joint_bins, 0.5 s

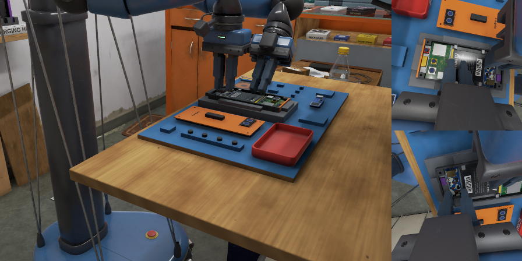R joints -31 7 94 0 -102 -60, 427 -11 60, 0 0 -100, 100 1 0, 17. L joints -7 11 80 42 -86 -85, 498 17 57, 0 -67 -74, -100 0 0, 9. Torso joints 845. Base. Camera 771 -738 296, -45 79 -40, 86 50 2

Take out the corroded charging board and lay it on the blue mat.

166 105 165 128 114 90 30 109 108 174 89 112 160 56 128 128 128 128
